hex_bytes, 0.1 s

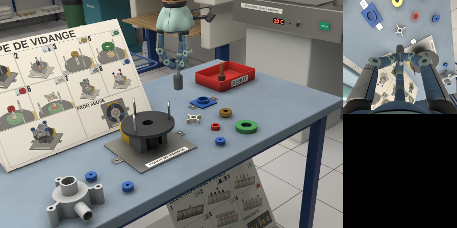R -3 339 985, 0 100 0, -38 0 -92, 8, tips 0 -11 146, 11 6 146, -11 6 146. Base. Camera 514, -2 44 90, 100 5 0

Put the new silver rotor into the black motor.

7C895580F800800800FFF800800800800800800800800800800800800
